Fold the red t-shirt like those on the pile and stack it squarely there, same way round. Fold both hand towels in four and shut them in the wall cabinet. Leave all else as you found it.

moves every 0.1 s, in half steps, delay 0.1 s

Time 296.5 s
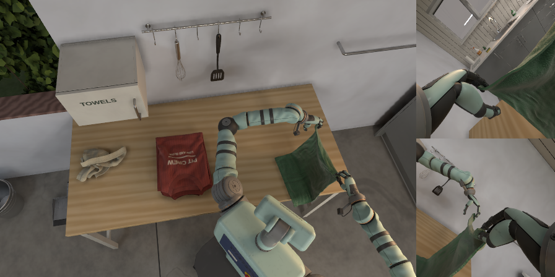C562 R644801364479570568498430571000t514537602i517548605m502544603e668770248 L626802427525597504405526484046t513490605i518432605m503432605e522782416

hold
hold
hold
hold
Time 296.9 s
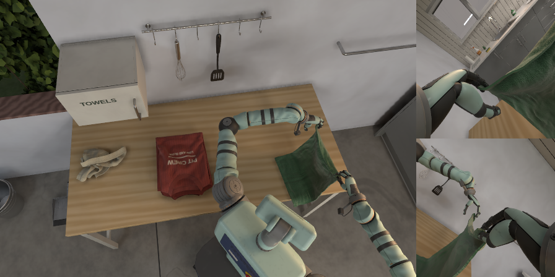C562 R645801364479570568498430571000t514537602i517548605m502544603e668771248 L627802427525597504405526484046t513490605i517432605m503432605e522782416

Li500499501
hold
hold
hold
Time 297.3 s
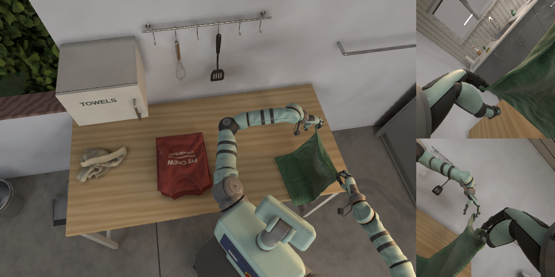C562 R644801364479570568498430571000t514537602i517548605m502544603e668771248 L627802427525597504405526484046t513490605i518431606m503431605e522782416

hold
hold
hold
hold
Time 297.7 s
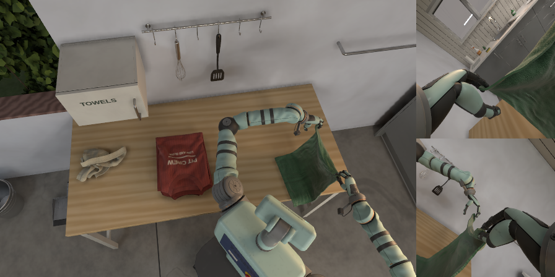C562 R644801364479570568498430571000t514537602i517548605m502544603e668770248 L627802427525597504405526484046t513490605i518431606m503431605e522782416

hold
Li500500499m501500499
hold
hold
hold
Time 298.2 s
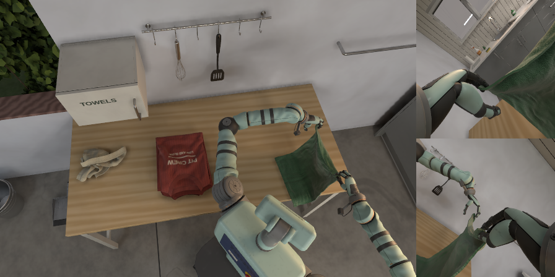C562 R644801364479570568498430571000t514537602i517548605m502544603e668771248 L627802427525597504405526484046t513490605i518431605m504432605e522782416

hold
R513512498500500497500 L519514499
R530528498 L539530500500500497500m500500501
R539536500500500497500 L546536500
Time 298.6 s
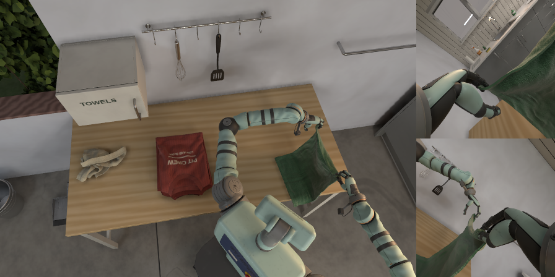C562 R646803364480570568497430571000t514537602i517548605m502544603e669777247 L629805427526597504405526484046t513490605i518431605m504431605e526784415

R539536500501500494500 L544534501500500497500
R532534500 L534530500i499500501
R524530500502500496500 L522526500
R522530500 L516526501
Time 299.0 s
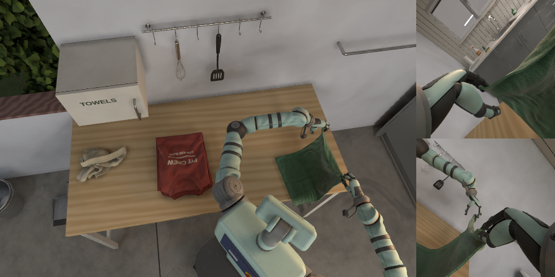C562 R654811365481571568496430571000t514537602i517548605m502544603e668788246 L638812428527596504405527485046t513490605i518431605m504431605e532788414

R523530501500502497500 L517526500502500499500i499501500
R524530503500502497500 L518528502
R518532502502500496500 L516528501
R498534497501500494500 L494532495
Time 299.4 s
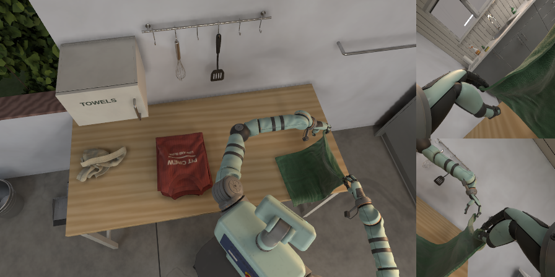C562 R660819366483571569494430571000t514537602i517548605m502544603e665803247 L643820429527596504405527485046t513490605i517431606m503432606e537793412

R476536490501500494500 L470536489501500502500
R463536489501500494500 L456536486500500503500
R460536489501500494500 L455536488500500503500i500501500
R463536489501500494500 L458538488500500503500
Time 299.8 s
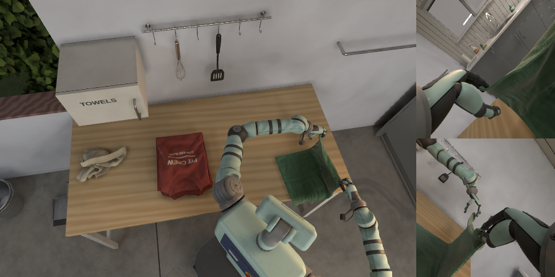C562 R656828364486571569491429570000t514537602i517548605m502544603e663807245 L637828427526597504405526485046t513490605i517431606m503432606e529796413

R466540487501500494500 L459540487500500503500m501500499
R468538488502500496500 L461538486498500504500
R465536488 L461534486i500500499
R465536488503500500500 L461534486500500503500m500499500
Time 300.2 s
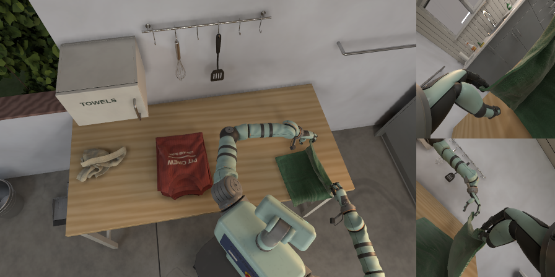C562 R649837362489570570489429569000t514537602i517548605m502544603e661813243 L628837424524597504404524484046t513490605i518432606m504432605e521800413

R465536488504500499500 L460536489
R466536487503500500500 L462536487500500503500
R466536487503500500500 L462536487
R466536487504500502500 L461536486500500503500
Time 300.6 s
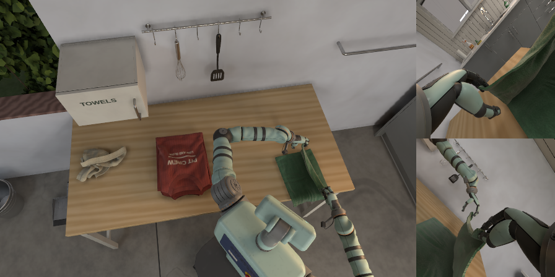C562 R641846360489569572489427568000t514537602i517548605m502544603e654823241 L619846422522597504404522484046t513490605i518431605m504431605e513802412

R468536488 L461536486500500503500
R469534490503500500500 L463532489501500504500i499500501
R466532490504500499500e444556490 L466530490499500506500
R469530490e444552490 L468530488
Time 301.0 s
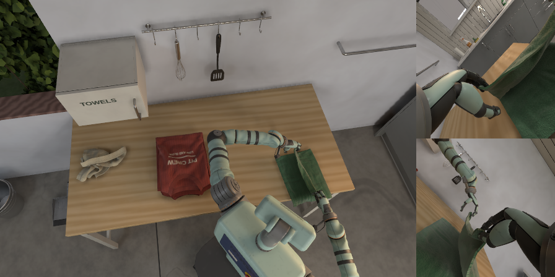C562 R634854358488567574490425566000t514537602i517548605m502544603e644835238 L611854420520598504403520484046t513490605i518431605m504431605e507804411

R470532489e447546493 L468530488498500504500
R470532489503500500500e447542493 L466530490499500506500
R469530490e445538494 L466528490499500506500
R469530490503500500500e445534494 L468528488501500504500i499501500
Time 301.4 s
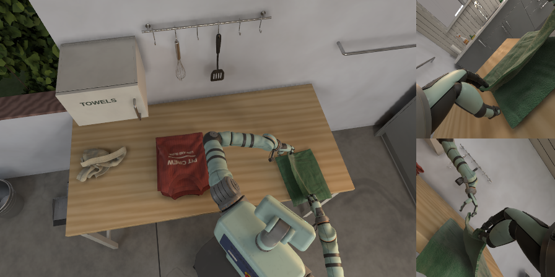C562 R627862356488565575490424564000t514537602i517548605m502544603e632844236 L604861418516599503403517484047t513490605i518431606m503431605e502806409

R470530489e446530496 L469528490501500504500
R477524492503500500500e452524497 L474522491499500506500
R484518494503500500500 L481516494m500500501
R485514496503500500500 L485514496500500503500
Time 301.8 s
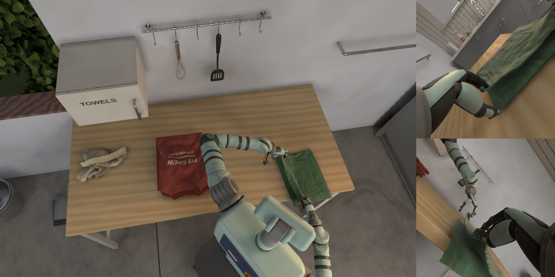C562 R622868354488564576490423563000t514537602i517548605m502544603e621850235 L598867416513599502402513484046t513490605i517431606m503431605e499806408

R485516496503500500500 L488512496500500503500i500501499
R488514496503500500500 L487512495500500503500m501500500
R487512495503500500500 L485510496500500503500i500501499
R492508496 L491504497
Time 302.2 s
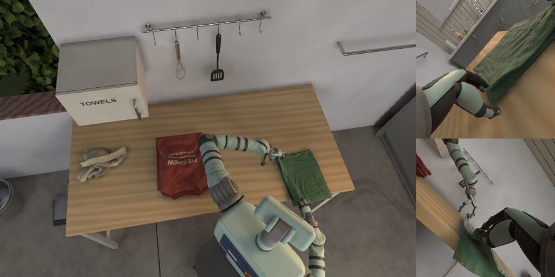C562 R619872354487562577490422561000t514537602i517548605m502544603e615853236 L595871416511599502402511484046t513490605i518432605m503431606e497807408

hold
hold
hold
hold
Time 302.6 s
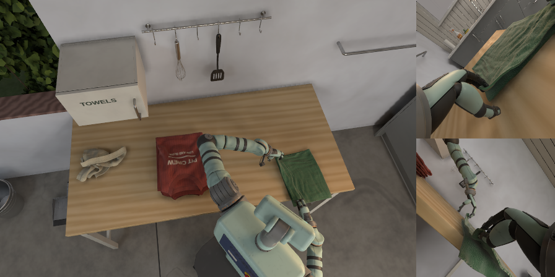C562 R618873354487562578490421561000t514537602i517548605m502544603e614853236 L594872416511599502402511484046t513490605i518432605m504431606e497807408

hold
R500496497 Li500500501
hold
Lm500500499
hold
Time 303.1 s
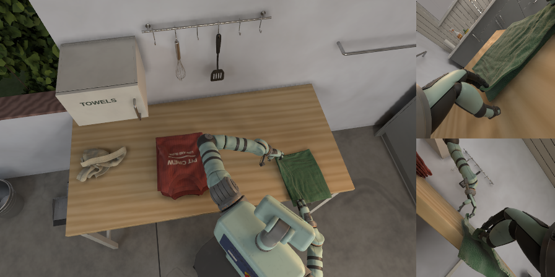C562 R618873354487562577490421561000t514537602i517548605m502544603e614853236 L594872416511599502402511484046t513490605i518432606m504431606e497807408

hold
hold
R499502498503500500500 L500502500
R499508498506500501500 L498506501
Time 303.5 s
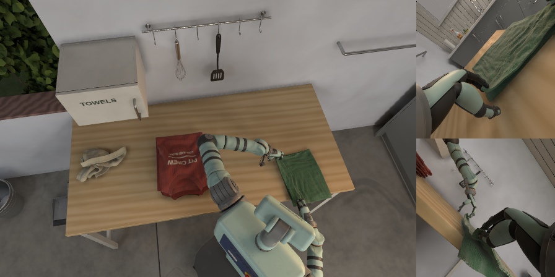C562 R618873354487562577490421561000t514537602i517548605m502544603e614853236 L594872416511599502402511484046t513490605i518432606m503431605e497807408

R499510498506500501500 L498508501
R498510497504500499500 L498508501
L498502504m500500501
R500500497 L496498508i499500499
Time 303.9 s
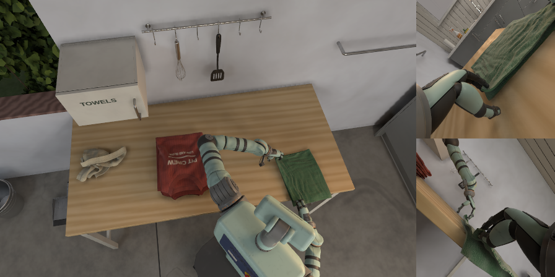C562 R618875354487559580490419558000t514537602i517548605m502544603e609854238 L594874417511599501402511484046t513490605i518432606m503431605e497808407

L495496511
L495494511
L497494509
Rm502492496 L497496509
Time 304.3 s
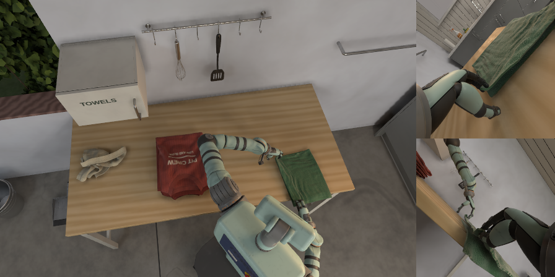C562 R618876354487559580490419558000t514537602i517548605m502544603e609854238 L593874419511599501402511484046t513490605i518431605m503431606e497806408

L495496511
L495496511
L496496512
L495494511
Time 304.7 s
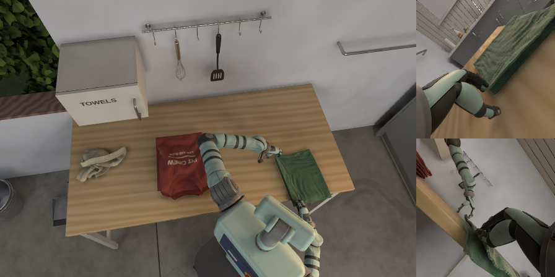C562 R618876354487559580490419558000t514537602i517548605m504545604e609854238 L592874422511599501402511484047t513490605i519430605m503431606e498805408

L496494508
hold
hold
Li501500501
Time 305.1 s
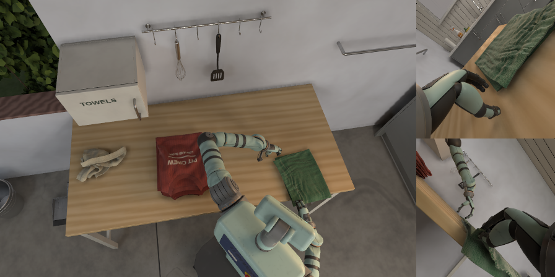C562 R618876354487559580490419558000t514537602i518548605m504545604e609854238 L592874423511599502402511484046t513490605i517431605m503432606e498804409

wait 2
L499490488501500504500
L500482478500500510500
L500478476498500511500
L499478474498500511500
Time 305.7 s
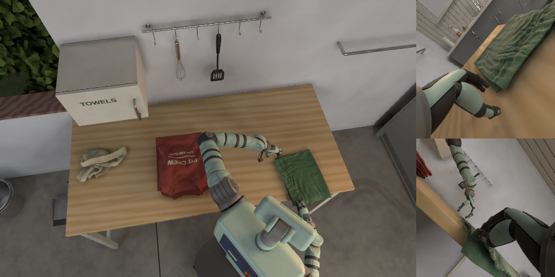C562 R618876354487559580490419558000t514537602i518548605m504545604e609854238 L592872421507600501402507484046t513490605i518431606m503431606e498804409

L500486468
L500500461
L500506458
L500508458
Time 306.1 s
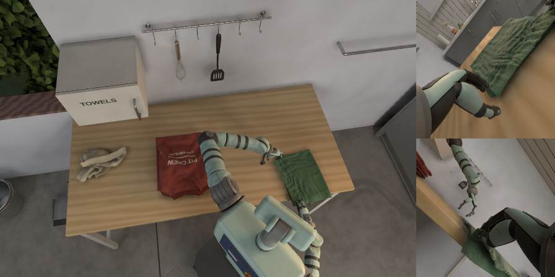C562 R618876354487559580490419558000t514537602i518548605m504545604e609854238 L591871414502600501401502483046t513490605i518431606m503431606e498804409

L499512471
L498514487
L499514496
L500514497
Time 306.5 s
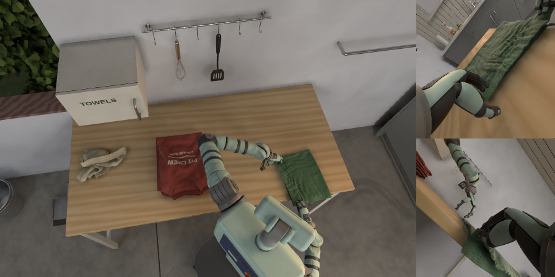C562 R618876354487559580490419558000t514537602i518548605m504545604e609854238 L591873409502600501401502484046t513490605i518431606m503431606e498807408

L501508502
L503502508
L502498510
L502496510
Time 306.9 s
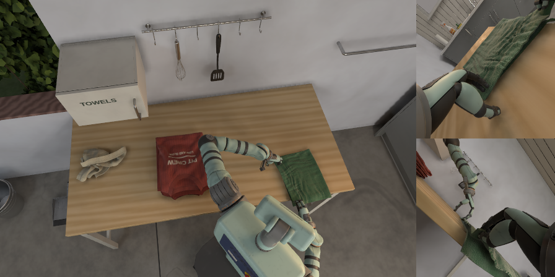C562 R618876354487559580490419558000t514537602i518548605m504545604e609854238 L592876410502600500401502484046t513490605i518431606m503431606e499808408

L502496510
L504496509
L504496509
L504496509m500500499
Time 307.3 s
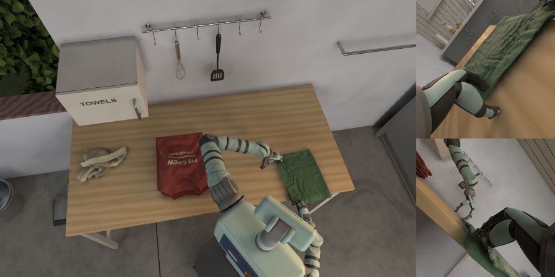C562 R618876354487559580490419558000t514537602i518548605m504545604e609854238 L593876413502600500401502484046t513490605i518431606m504431606e499808408

L502484506
L498468501
L499460498
L500458500
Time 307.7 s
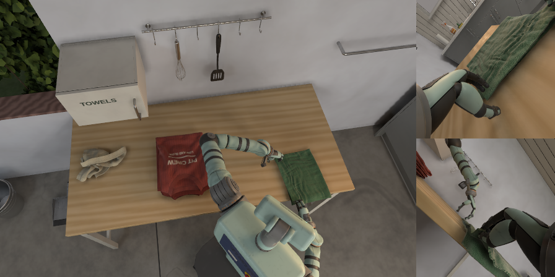C562 R618876354487559580490419558000t514537602i518548605m504545604e609854238 L593873415502600501401502484046t513490605i518431606m504432605e500805409

L500470500
Lm500500501
hold
hold
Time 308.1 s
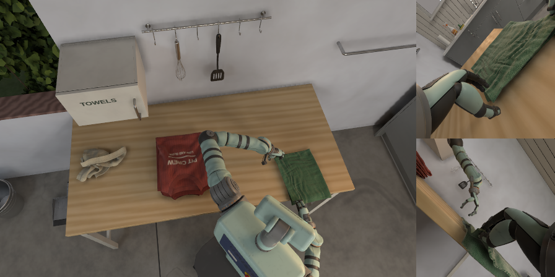C562 R618876354487559580490419558000t514537602i518548605m504545604e609854238 L593867415502600501401502484046t513490605i518431606m504431606e499802410

R499494498t503527484i498476488m500492496 L499490496
R498492501t501517492i499484493m500497498 L498486494
R498492501t499500500i500497499m499503501 L497484495
R497492502t498492502i500502500m499505502 L497484495
R498490504t499487502i500506500m499509501 L497484492
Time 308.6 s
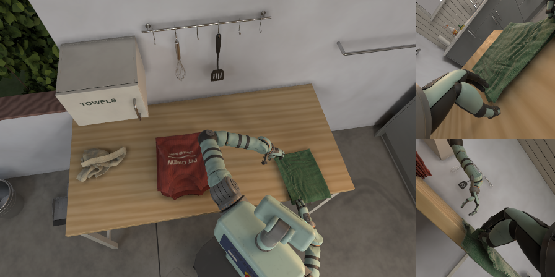C562 R618875355487559580490419558000t513536603i518549606m504547604e609854238 L593865414502600501401502484046t513490605i518431606m504431606e498800410

R500490503t499490502i500503500m500505501 L497484492
R498492501t500490501i500507500m500507500 L497484495
R498492501t500498500i500502500m500501500 L497484495
R498492501t500495500i500506500m500505500 L498484494
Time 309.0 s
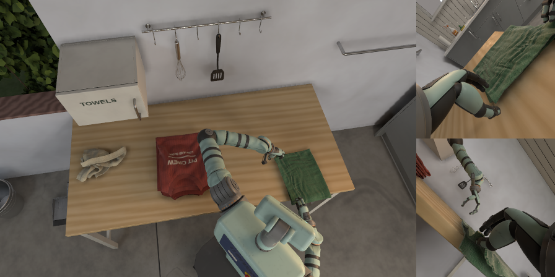C562 R618873356487559580490419558017t512524605i518554605m503554605e610854238 L592862414502600501401502484046t513490605i518431606m504431606e497798410

R499492498t500499500i500501500m500501500 L498484494
R501492487t500495500i500505500m500505500 L498484494
R503494476t500499500i500501500m500501500 L497484495
R504494471t500496500i500504500m500504500 L497484495
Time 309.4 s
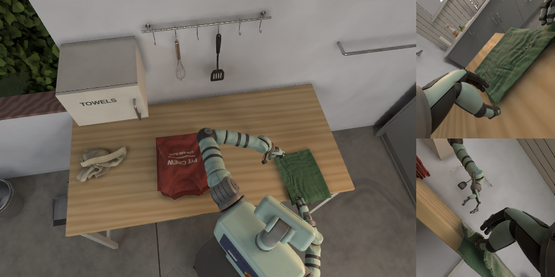C562 R618872354487559580490419558024t512521605i518558605m503558605e611854236 L592860413502600501401502484046t513490605i518431606m504431606e496797410

R505494469t500499500i500501500m500501500 L498484494
R505494469t500497500i500503500m500503500 L498484494
R505496472 L498484494
R503496483m500502500
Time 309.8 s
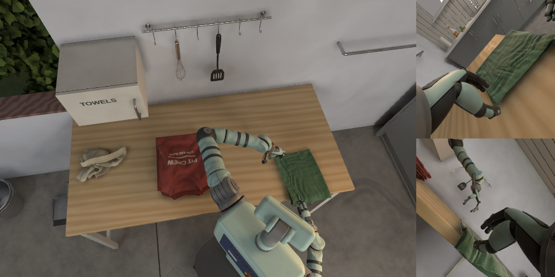C562 R619872348487559580490419558028t512519605i518560605m503560605e611853230 L591857412502600501401502484046t513490605i518431606m504431606e496795411

hold
R500498497
hold
hold
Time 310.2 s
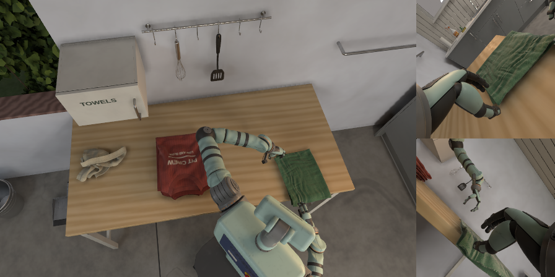C562 R619872347487559580490419558031t512518605i518561606m503561605e611853230 L591856412502600500401502484046t513490605i518431606m504431606e496795411

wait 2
B500497503
B500491510
B500484520
B501476529
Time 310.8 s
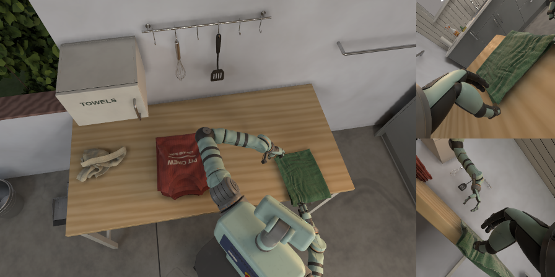C562 R619872347486559579489419558031t512518605i518561606m503561605e615853229 L590856411502600500402502481046t513490605i518431606m504431606e494795406

R503498493501500502500 B501468537
B501461546
B502454554
B502449560
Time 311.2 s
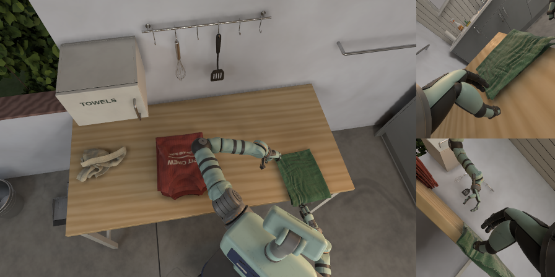C562 R621872344477559578483419556031t512518605i518561606m503561605e627853227 L585856406502600501404502471046t513490605i518431606m504431606e491795393

B503445566
B503440571
B504436575
B504434578
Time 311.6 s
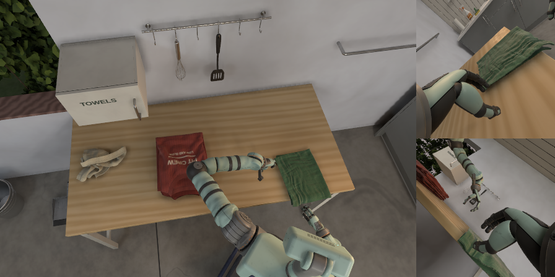C562 R624872341462559571472419552031t512518605i518561606m503561605e654853227 L577856394502600501412502453046t513490605i518431606m504431606e488795362

B504433579
B504433580
B505433580
L500498500 B504434578
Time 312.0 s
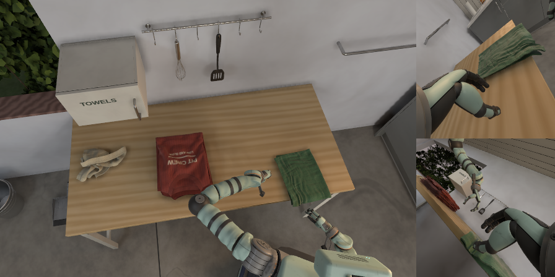C562 R630872337446559560461419544031t512518605i518561606m503561605e685853235 L571856377502600502426502433046t513490605i518431606m504431606e492795325

B504436575
B504440571
B503444567
B502449561
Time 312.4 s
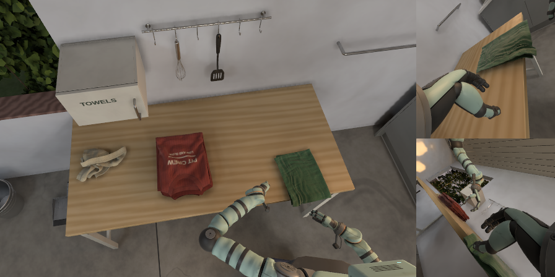C562 R637872336432559545451419532031t512518605i518561606m503561605e719853252 L570856359501600502445502416046t513490605i518431606m504431606e507795285

B502454554
B502461546
B501468538
B500475530
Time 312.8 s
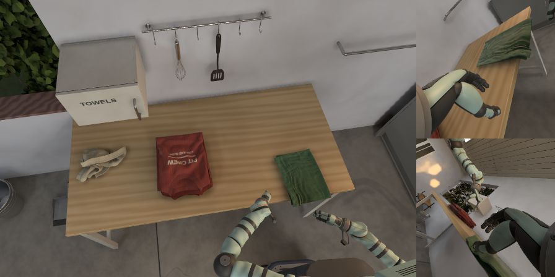C562 R641872336426559533447419524031t512518605i518561606m503561605e734853265 L571856348501600502459502409046t513490605i518431606m504431606e520795267

B500483521
B500491511
hold
R496496498
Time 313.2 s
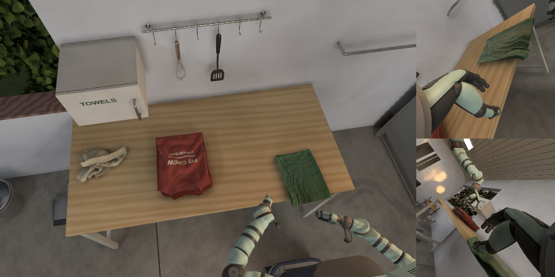C562 R642872336424559529445419521031t512518605i518561606m503561605e738853269 L572856344500600502464502407046t513490605i518431606m504431606e524795262

hold
hold
hold
R515498504499512498500t501499500i500501500m500501500 L526502492510494498500t500501500i500499500m500498500
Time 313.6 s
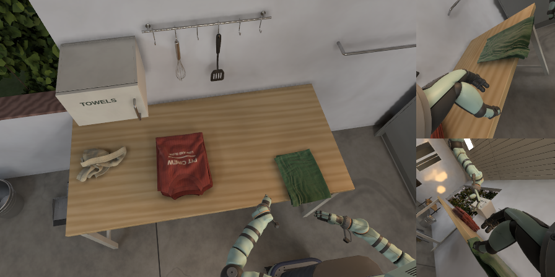C562 R641872336425559529445419521031t512518605i518561606m503561605e738853269 L571856344501600502464502407046t513490605i518431606m504431606e524795262

R523498508499526498500t501498500 L549508486521488495500t500503500i500497500m500497500
R524496510499530498500t500495500i500504500m500504500 L556510483525488495500
R524496510498530497500t500498500i500501500m500501500 L556510483527488493500
R522498511498530497500t500495500i500505500m500505500 L556510486527486493500t500502500i500498500m500498500
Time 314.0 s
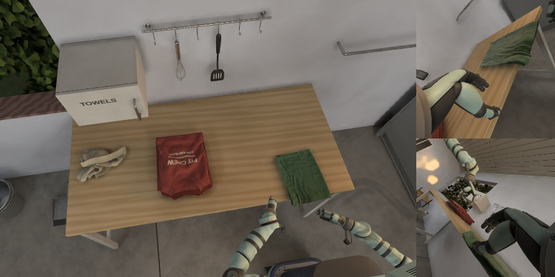C562 R645872338430560539448420530034t513516605i518563606m503563605e738853263 L579858343503599515471515406050t512492605i518429606m503429606e525803258

R524498513498532497500t500499500i500501500m500501500 L556510486527486496500t500503500i500497500m500497500
R524498513498532497500t500495500i500505500m500505500 L556510486527486496500
R524498510498530497500t500498500i500501500m500501500 L556512486527486493500t500503500i500497500m500497500
R522498511499528498500t500495500i500505500m500505500 L556512486527486493500t500503500
